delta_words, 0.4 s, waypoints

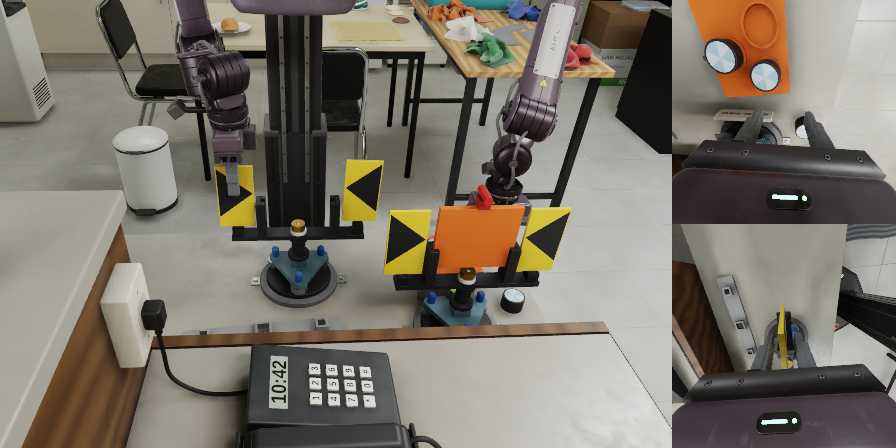R -173 520 848, 0 100 1, -7 -1 100, 28. L 331 674 863, -5 99 -10, 100 5 -1, 58. Base. Camera 764, 2 58 81, 100 -3 0

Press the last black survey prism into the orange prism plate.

R right 0 tipaway 0 L right 46 down 18 near 61 tipnear 8 cw 22 B500500500
